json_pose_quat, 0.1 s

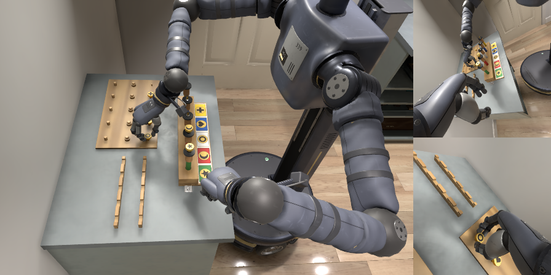R 564 24 23, 0 0 -100, 98 20 0, 18, tips 15 30 124, 24 63 125, 6 64 125, -10 40 65, -21 39 58. L 415 390 204, 0 0 -100, -21 98 0, 31, tips 15 -24 124, 24 -70 125, 6 -70 125, -10 -40 66, -21 -39 60. Base. Camera 571 695 829, -19 -61 -77, -98 21 8
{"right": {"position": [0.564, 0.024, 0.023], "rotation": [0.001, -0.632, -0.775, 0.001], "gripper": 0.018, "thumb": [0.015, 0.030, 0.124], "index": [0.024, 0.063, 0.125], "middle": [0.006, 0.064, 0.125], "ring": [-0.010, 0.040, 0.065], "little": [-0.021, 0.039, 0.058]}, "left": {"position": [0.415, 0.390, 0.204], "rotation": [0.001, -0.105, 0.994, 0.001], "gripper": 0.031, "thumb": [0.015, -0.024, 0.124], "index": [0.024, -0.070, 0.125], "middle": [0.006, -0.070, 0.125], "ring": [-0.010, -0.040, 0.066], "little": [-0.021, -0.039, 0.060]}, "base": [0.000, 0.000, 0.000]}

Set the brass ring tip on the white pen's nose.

{"right": {"gripper": 0.003, "thumb": [0.016, 0.037, 0.122], "index": [0.023, 0.060, 0.124], "middle": [0.006, 0.061, 0.124], "ring": [-0.010, 0.040, 0.062], "little": [-0.021, 0.039, 0.056]}, "left": {"position": [0.414, 0.390, 0.204], "gripper": 0.030, "thumb": [0.016, -0.024, 0.124], "index": [0.024, -0.069, 0.125], "ring": [-0.010, -0.040, 0.065], "little": [-0.021, -0.039, 0.059]}}
